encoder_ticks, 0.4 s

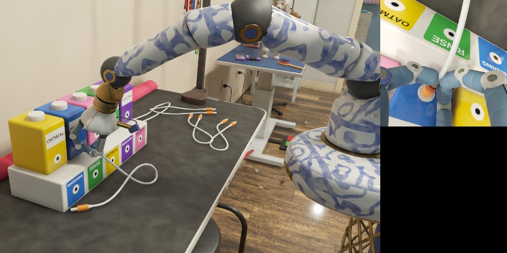R joints -12 64 -30 66 30 36 -83, 733 -72 110, 33 -15 -93, 44 90 1, 2, tips 0 -15 132, 2 2 133, -7 5 133. Torso joints 584. Base. Camera 526 802 582, -6 -91 -40, -100 4 7
1908,2780,1704,2801,2392,2462,1106,2,0,-15,132,2,2,133,-7,5,133,584,0,0,2048

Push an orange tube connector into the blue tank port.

1905,2772,1706,2813,2391,2460,1106,22,0,-18,133,18,10,133,-17,9,133,584,0,0,2047
